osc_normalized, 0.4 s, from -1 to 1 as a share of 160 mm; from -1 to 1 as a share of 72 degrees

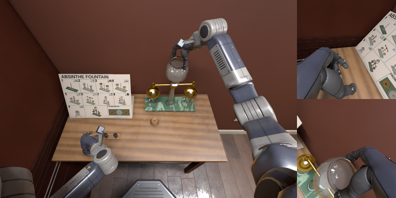R 660 -151 387, -1 0 -100, 90 45 -1, 84, tips 13 -1 125, 23 100 126, 6 97 126, -10 40 62, -21 40 56. L 372 262 175, 71 0 -71, 0 -100 0, 26, tips 15 -18 124, 15 -75 126, 6 -44 74, -10 -40 66, -22 -39 60. Base. Head 0 54. Camera 107 -1 834, 59 0 -81, 0 -100 0

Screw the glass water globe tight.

[0.002, 0.001, 0.003, -0.001, -0.007, -0.647, -0.45, -0.001, 0.006, -0.003, 0.001, -0.006, 0.001, -0.001, -0.006, -0.001, 0.001, 0.000, -0.016, -0.003, 0.000, -0.015, 0.001, 0.002, -0.001, 0.000, 0.000, 0.000, 0.46, 0.000, 0.000, 0.000, 0.000, 0.000, 0.000, 0.000, 0.000, 0.000, 0.000, 0.000, 0.000, 0.000, 0.000, 0.000, 0.000, 0.000, 0.000, 0.000, 0.000]
